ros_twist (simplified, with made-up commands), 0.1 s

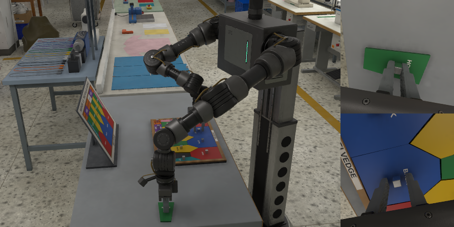R 242 -153 29, 0 0 -100, 95 -30 0, 31. L 641 351 20, 0 0 -100, -40 -92 0, 12. Base. Camera 1076 1433 955, -35 -83 -42, -92 40 -2

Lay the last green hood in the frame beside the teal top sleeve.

right_twist: {linear: {x: 0.006, y: -0.013, z: 0.100}, angular: {x: 0.00, y: 0.00, z: 0.00}}
right_gripper: {position: 0.031}
left_twist: {linear: {x: -0.007, y: -0.018, z: 0.100}, angular: {x: -0.01, y: 0.01, z: 0.08}}
left_gripper: {position: 0.000}
cmd_vel: {linear: {x: 0.000, y: 0.000}, angular: {z: 0.00}}
